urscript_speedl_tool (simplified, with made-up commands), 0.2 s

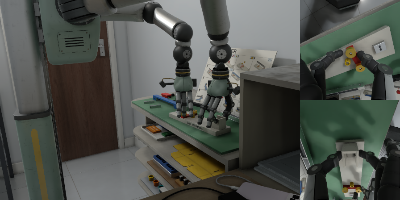R 234 353 1040, 0 100 0, -84 0 -54, 30, tips 0 -24 144, 23 78 145, 0 24 146, -23 78 145. L 116 363 1186, -2 100 -2, 5 2 100, 30, tips 0 25 145, 23 -102 129, 0 -23 147, -23 -102 129. Base. Camera 1203, -2 25 97, 100 6 0

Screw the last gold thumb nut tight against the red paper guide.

right: speedl(in_tool([0.000, 0.000, 0.000, 0.00, 0.00, 0.00]), a=5)
right: rq_move(224)
right: set_thumb([0.000, 0.000, 0.000])
right: set_index([0.000, 0.000, 0.000])
right: set_middle([0.000, 0.000, 0.000])
right: set_ring([0.000, 0.000, 0.000])
left: speedl(in_tool([0.000, 0.001, 0.011, 0.01, -0.01, -0.23]), a=5)
left: rq_move(195)
left: set_thumb([0.000, 0.000, 0.000])
left: set_index([0.000, 0.000, 0.000])
left: set_middle([0.000, 0.000, 0.000])
left: set_ring([0.000, 0.000, 0.000])
set_base([0.000, 0.000, 0.00])
